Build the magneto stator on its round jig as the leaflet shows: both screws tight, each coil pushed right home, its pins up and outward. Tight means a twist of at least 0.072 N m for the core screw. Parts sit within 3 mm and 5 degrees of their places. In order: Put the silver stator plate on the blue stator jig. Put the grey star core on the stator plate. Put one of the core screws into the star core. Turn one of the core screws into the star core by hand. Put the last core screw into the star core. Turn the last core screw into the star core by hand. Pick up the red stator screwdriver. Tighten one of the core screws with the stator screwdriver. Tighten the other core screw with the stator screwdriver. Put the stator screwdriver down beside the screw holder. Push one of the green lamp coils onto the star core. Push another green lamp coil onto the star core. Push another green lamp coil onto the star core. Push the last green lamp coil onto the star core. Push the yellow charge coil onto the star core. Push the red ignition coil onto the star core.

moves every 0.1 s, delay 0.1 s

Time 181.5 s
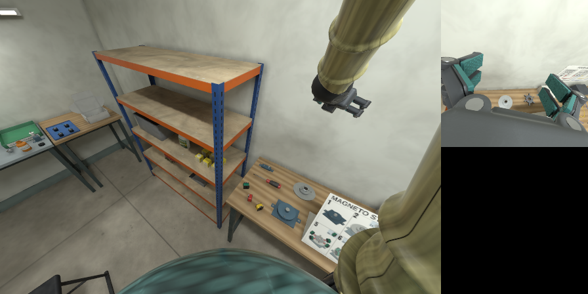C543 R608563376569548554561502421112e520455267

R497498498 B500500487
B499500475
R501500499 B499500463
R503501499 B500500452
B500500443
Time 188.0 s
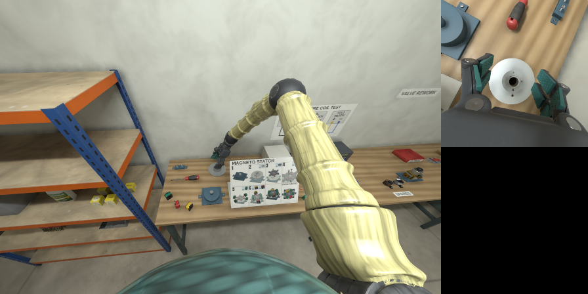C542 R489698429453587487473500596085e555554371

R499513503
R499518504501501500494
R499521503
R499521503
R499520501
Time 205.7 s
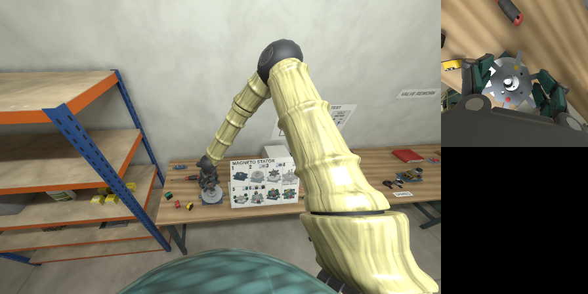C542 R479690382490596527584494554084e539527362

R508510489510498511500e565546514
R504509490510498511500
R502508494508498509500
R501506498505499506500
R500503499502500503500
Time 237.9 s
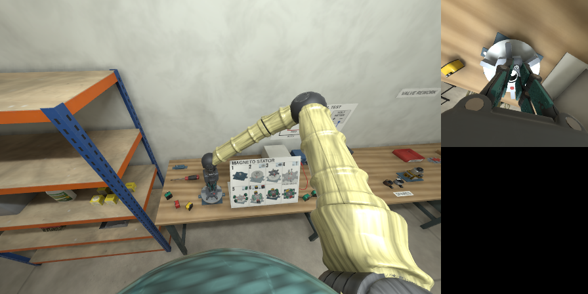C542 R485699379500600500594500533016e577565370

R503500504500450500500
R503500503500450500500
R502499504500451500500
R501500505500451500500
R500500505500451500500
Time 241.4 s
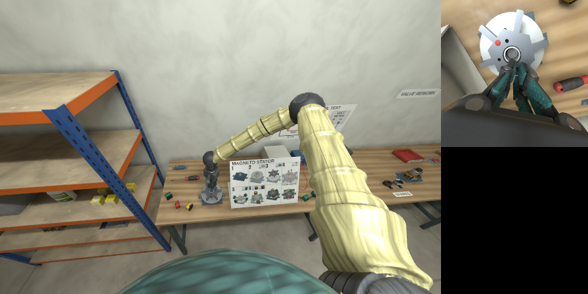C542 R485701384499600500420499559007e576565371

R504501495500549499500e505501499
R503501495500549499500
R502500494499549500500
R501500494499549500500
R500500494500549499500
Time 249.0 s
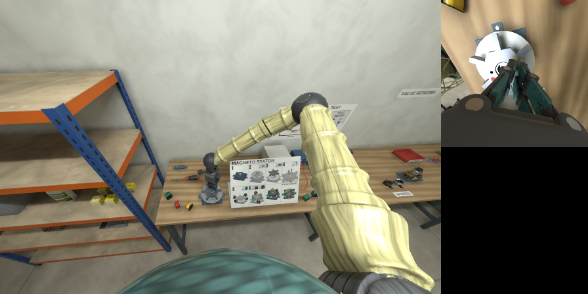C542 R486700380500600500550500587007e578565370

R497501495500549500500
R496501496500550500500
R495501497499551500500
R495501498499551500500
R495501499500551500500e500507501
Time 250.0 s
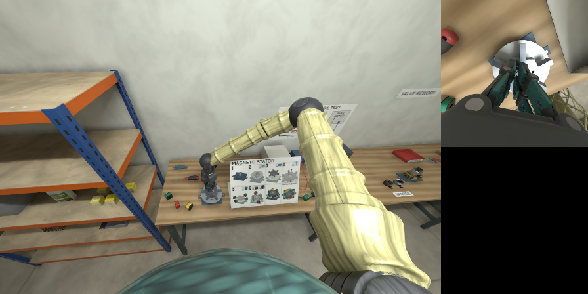C542 R481700380500600500565500424007e577570371

R498501500500523500510
R499501499500511500507
hold
hold
R499501500
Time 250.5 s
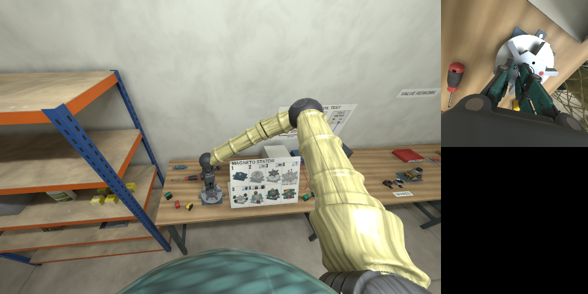C542 R481700381500600500531500405015e576571371

hold
hold
R499498500
R499495500
R497490502500497500500
R493486506500493500503
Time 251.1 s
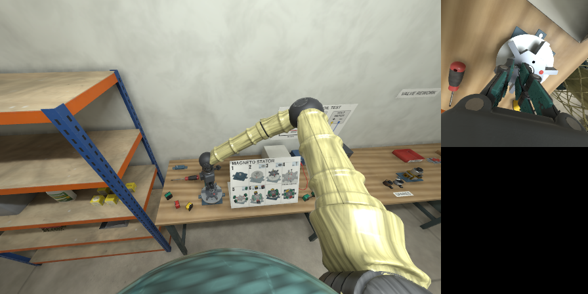C542 R481699381500600500532500405015e577570371

R482484515500482500500
R471485523500471500503
R464488529500463500500e471506505
R461490532500459500500e469510505
R460489533500458500500e467510504
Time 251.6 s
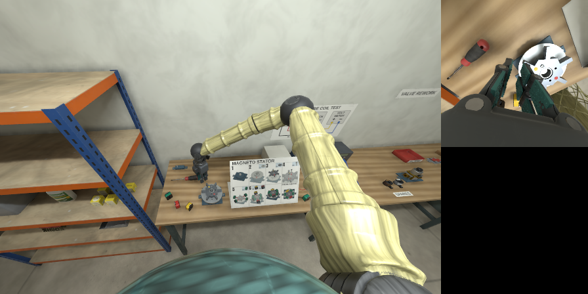C542 R467691392500600499572500431019e569569372

R461490532501458500504
R461495532501458501500
R461500532501458501500
R462508531501458500500
R463515530501459500500
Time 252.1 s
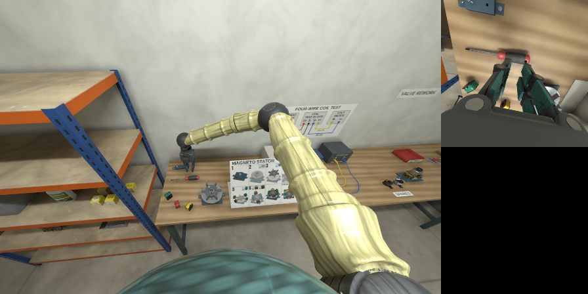C542 R446688410500600499600500503023e549576374

R464519529501460500505
R465520528501461501500
R466519527501462501500
R467519527501462501500
R468518526501464501500
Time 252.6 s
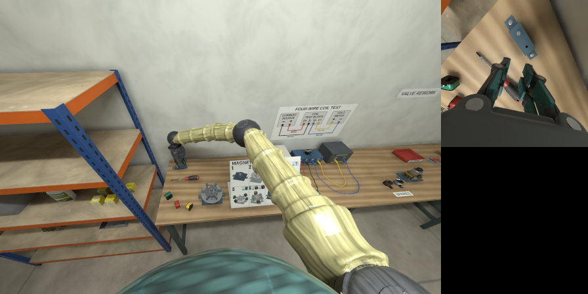C542 R427698425500600498571501570028e525592370

R475514520502473500500
R484509513502482500503
R493504507502491500500
hold
hold
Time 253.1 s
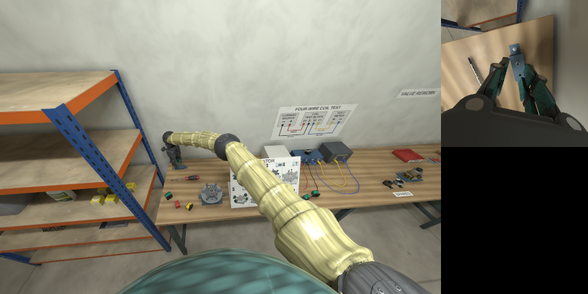C542 R418704433500600499541501591031e506604363

hold
hold
hold
hold
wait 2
R500502500500500500497
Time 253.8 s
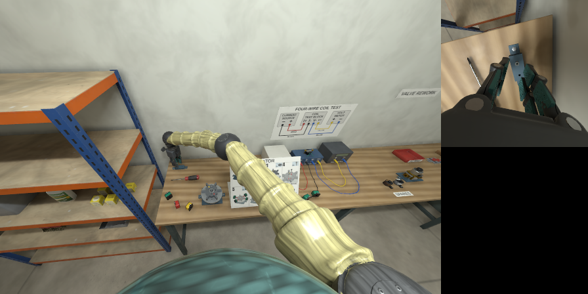C542 R418704433500600500542500591031e506604363

R500505500500500500492
R500509500
R500511500500500501500
R500512499
R501511499
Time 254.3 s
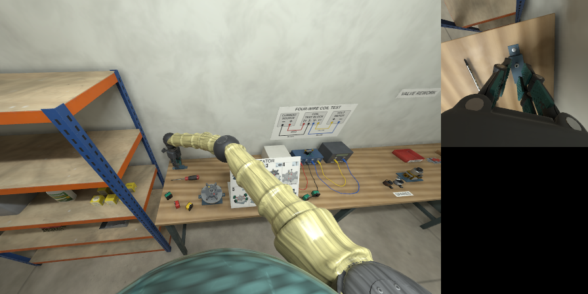C542 R418707433499600500542501591023e505607362

R500508500
R500504500
hold
R500500500
hold
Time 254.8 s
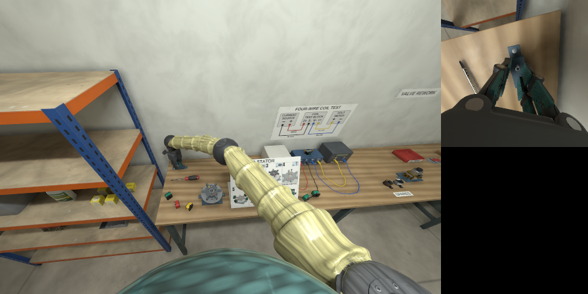C542 R418711433499600500541501591023e504609361

R500500500500500500477
hold
R500499500
hold
hold
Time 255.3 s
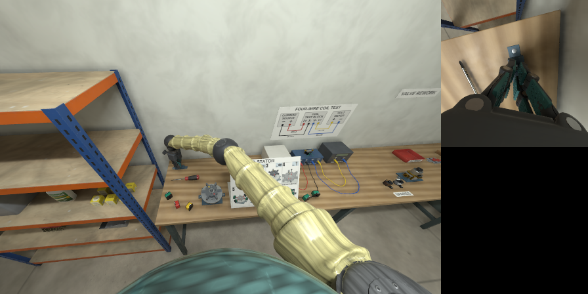C542 R418711433499600500541501591008e504609361

hold
hold
hold
R500496500
R500491499500499500500
R502482498500494500500
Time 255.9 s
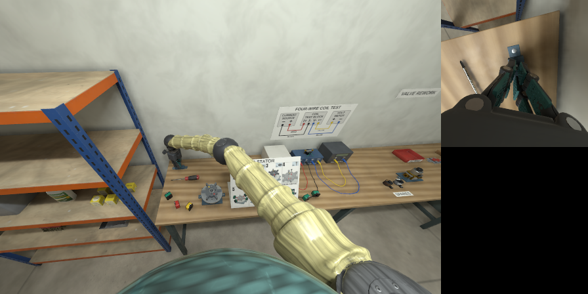C542 R418710433499600500541501591007e504609361

R505475495499487500500
R515475486499476500500
R525479476500466500500
R535486468500461500500
R540491463499459500500
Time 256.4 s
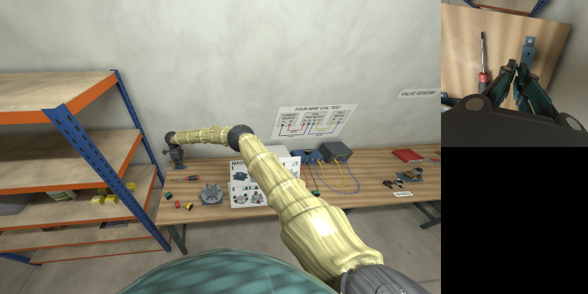C542 R426698426499600501501499600007e520597368

R541493461498458499500
R540493461498458499500
R540493461499457499500
R541493461499457499500
R542493461499458499500
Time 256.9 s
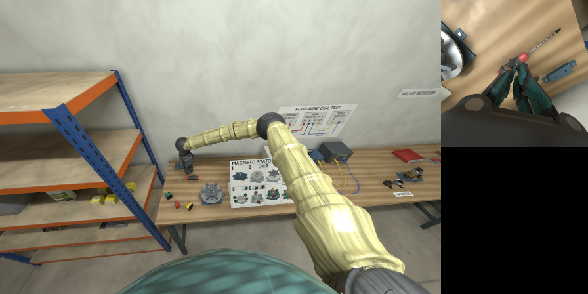C542 R447694405499600501429499571007e549586373

R541493461499458499500
R540493461499458499500
R540494461499458499500e543489494
R540494461499458499500
R540495463499458499500
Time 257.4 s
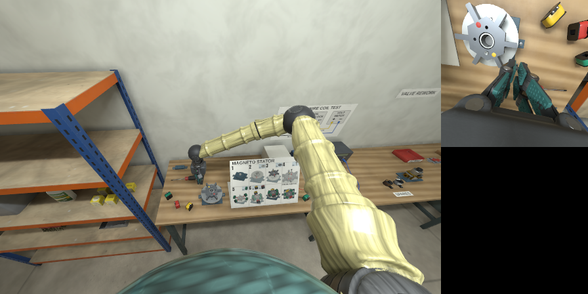C542 R469690384499600501400499500007e573578372

R533500470499459499500
R523507477499462499500
R512510488499471499500e509502498
R505510495499482499500e501505500
R501506499500491500500e500505500
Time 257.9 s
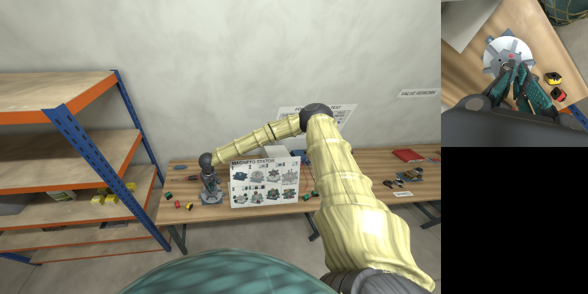C542 R482692372500600500421500439007e586574369

R500502500e499501500
R500500499500500500500
hold
hold
R500501501
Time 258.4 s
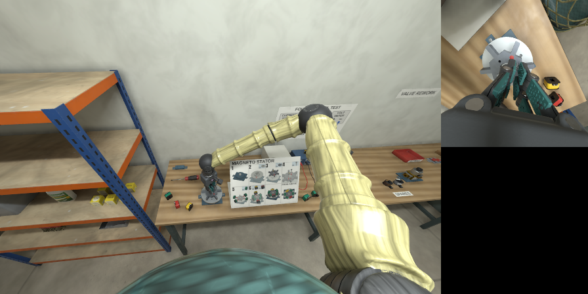C542 R482694371500600500424500435007e586575369

R501502501
R501502500499500500500
R500502500
R500502500
R499502500
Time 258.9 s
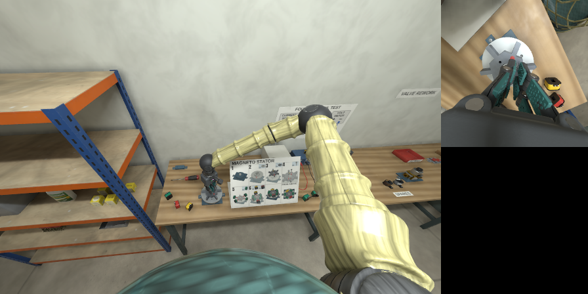C542 R483695372500600499424499435007e586576369

R499502500
R499502500
R500503500
R500504500
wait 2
R500502500
R500500500
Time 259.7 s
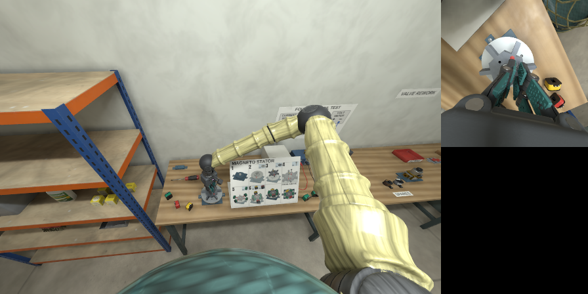C542 R483695372500600499424499435007e585576369

R500498500
R500496499
hold
hold
hold
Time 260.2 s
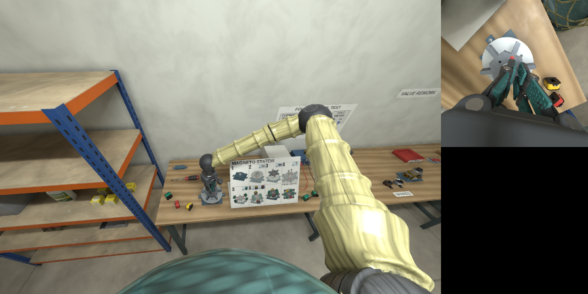C542 R483694372500600499424499435007e586575369

R500500500502500496500
R500501499505500494500
R499500498505500495500
R499500498503500497500
R500501499501500498500
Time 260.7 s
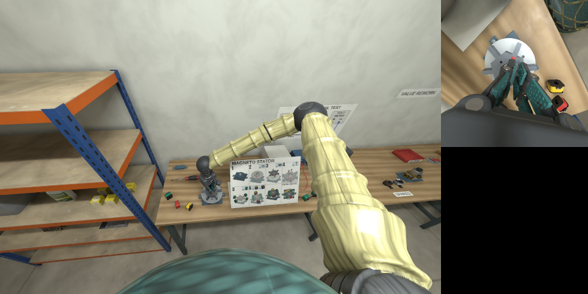C542 R483694371506600505424508435007e582573370

R500503500
R499503500
R499502500
R500503500
R500504500
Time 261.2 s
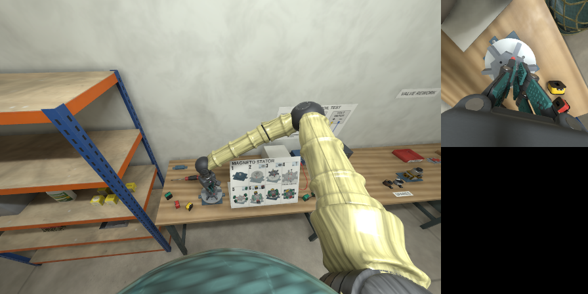C542 R482695371508600505424509435007e579573371

hold
hold
R500502500
R500500500e505504499
R500498500e505503499
R500496499e501497500
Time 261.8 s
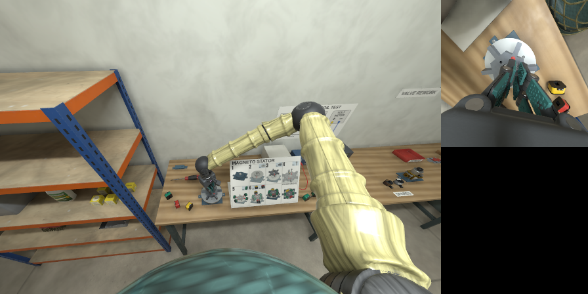C542 R482694371508600505424509435007e580573370

R500496499e500496500
hold
hold
hold
hold
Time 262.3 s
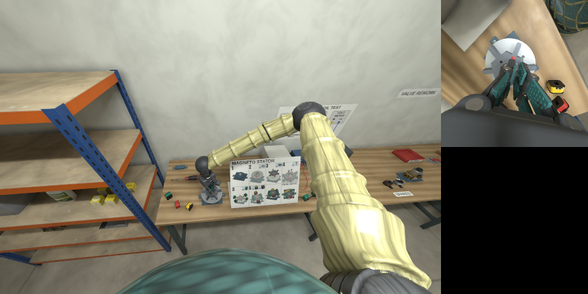C542 R482694371508600505424509436007e580573370

R500501500500500501500
R500502500
R500502500
R500502501
R499502501
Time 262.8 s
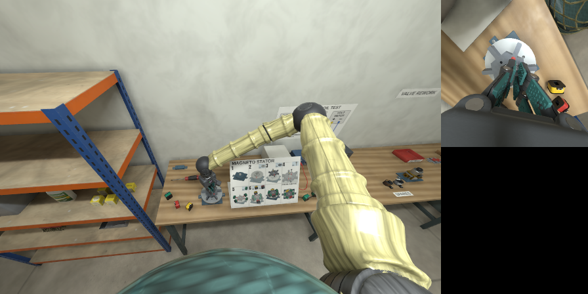C542 R482695371507600505424508436007e581574370

R499502500
R500503499
hold
R500500500
hold
hold
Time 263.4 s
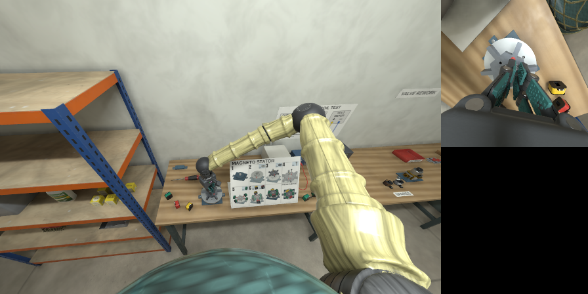C542 R482696372507600505424508436007e580575370

R500501500
R500503500
R500507500
R500508500
R500507500
R500505500
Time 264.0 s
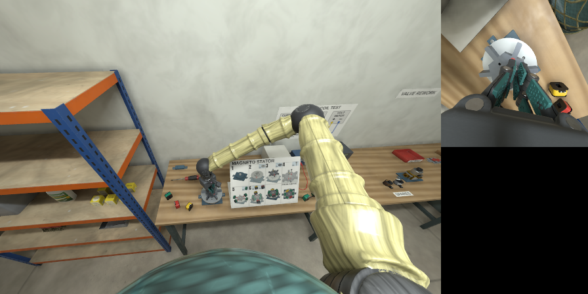C542 R483698372507600505424508436007e580576370

hold
hold
R500500499
hold
R500500499500500500510
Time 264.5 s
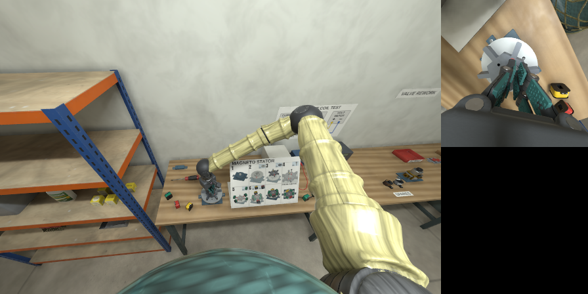C542 R482700372507600505424508436007e579577371

R500500499500500500507
hold
hold
hold
R500500500498500502500
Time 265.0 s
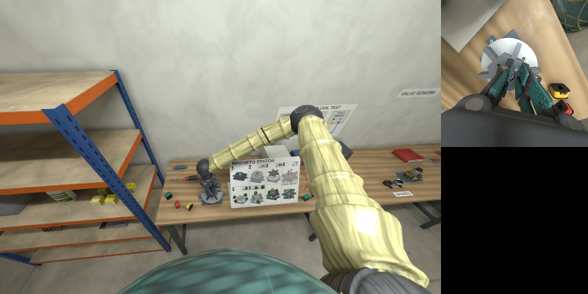C542 R483700371507600505424508436014e579577371

R500500501497500503500
R500500502497500504500
R499500501498500504500
R499500500499500503500
hold
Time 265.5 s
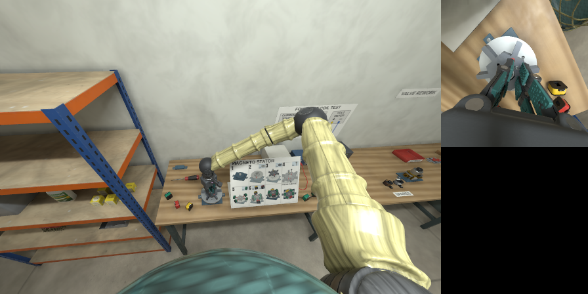C542 R482700372501600501424501435015e583578370

hold
R500500499500500500485
R501500499500503500500
R502500500500522500500e506505499
R504500501500542500500
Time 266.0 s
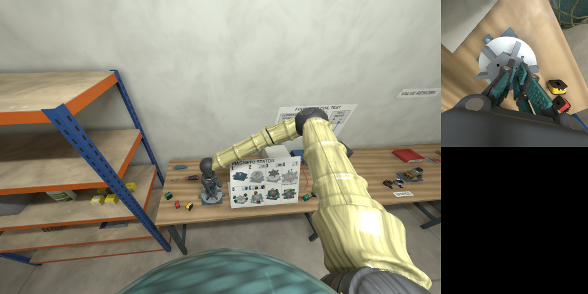C542 R483700372500600501420500440008e584579369

R505500501500550500500
R505500500500552500500
R505500499500553500500e513513496
R505499498500552500500e515516495
R505499497500552500500
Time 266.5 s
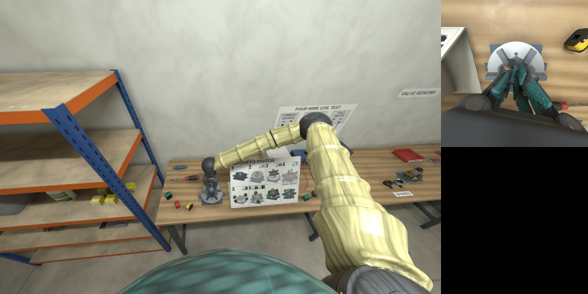C542 R485700372500600501405500531008e589583368

R504499496500551500500
R503499495500550500500
R502499494500550500500e510512496
R502499494500549501500e510515495
R501499494500550501500e507512496
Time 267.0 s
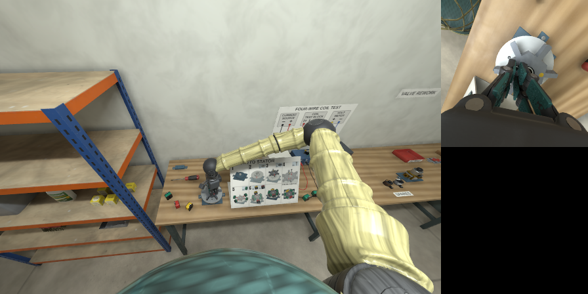C542 R487700370500600501470500595008e595589366

R500499494500550500500e505511497
R498499494500550500500e504513497
R497499494500549500500e504514497
R497499494500549500500e504513497
R496499495500550501500e503512497
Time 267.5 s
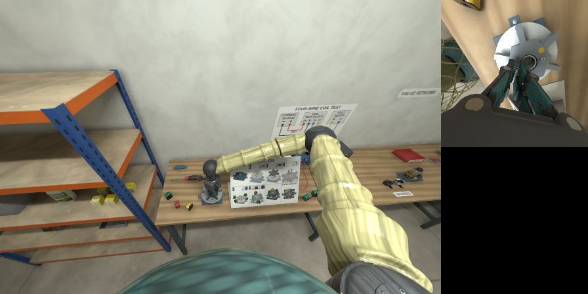C542 R487700368500600501560499580008e597596364

R495499495500550501500e502513497
R494499496500551500500e501516497
R494499497499551501500
R494499498500551501500
R494499499500552500500e500515497
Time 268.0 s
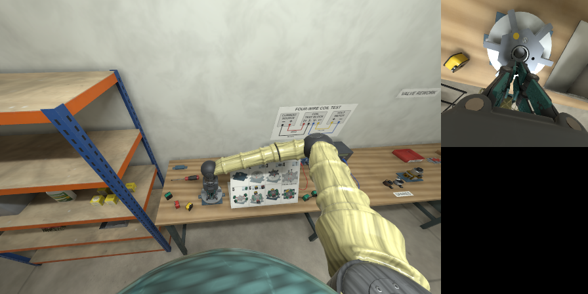C542 R485700367500600500600500497008e598604362

R494499500500553500500e500518496
R494499501500553501500
R495499501500547501500
R496499501500532500500
R497499500500518500510
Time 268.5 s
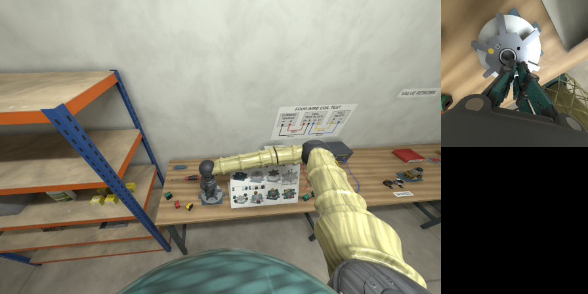C542 R482700368500600500558500419008e598611361

R498499499500508501507
hold
hold
R500499500500491500500
R502498498500471500500e500492502
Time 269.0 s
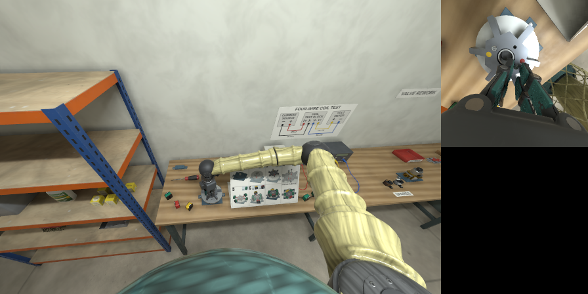C542 R482700368500600500550500414015e598612360

R503498496500455500500
R504499496500449500500e500487503
R505499498500448499500e500487503
R505500499500447499500e500487503
R505499500500447500500
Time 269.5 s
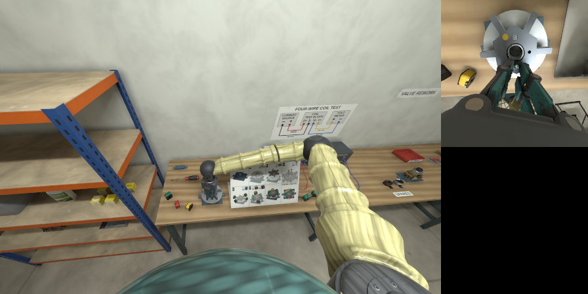C542 R484699367500600500598500482015e598606362

R505500500500448500500
R505500501500450500500e500487502
R504500502499450500500e500488502
R503499504499450500500e499485503
R503499504500450500500e497486503
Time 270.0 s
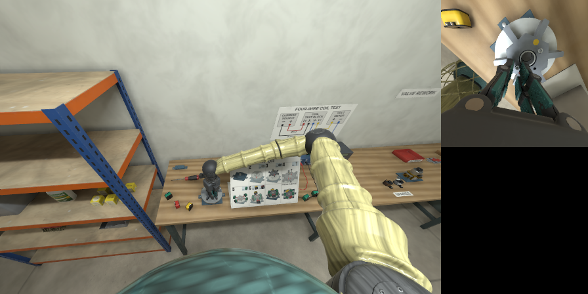C542 R487700367500600500570500571015e598598363

R502499504500450500500e497486503
R502500504500450500500e496487503
R500500506500450500500e495489503
R499500506500450500500e494490503
R498499505500450500500e491487504
